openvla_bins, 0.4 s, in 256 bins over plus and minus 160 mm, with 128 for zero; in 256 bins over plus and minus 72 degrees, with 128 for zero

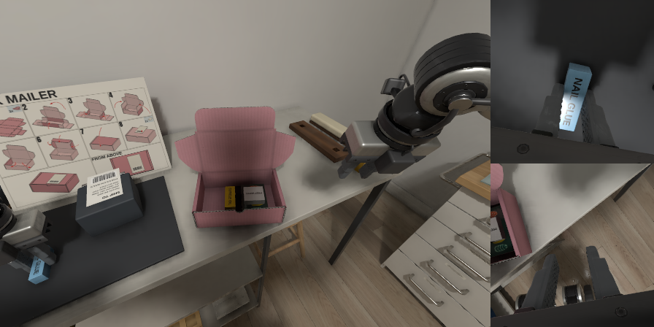R 213 16 379, 0 50 87, 100 0 1, 32. L -431 207 408, 0 77 64, 86 -32 39, 21. Base. Head 0 40. Camera 1226, 0 -77 -64

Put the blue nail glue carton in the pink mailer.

128 128 128 128 128 128 75 142 78 96 128 131 130 22 128 128 128 128 128
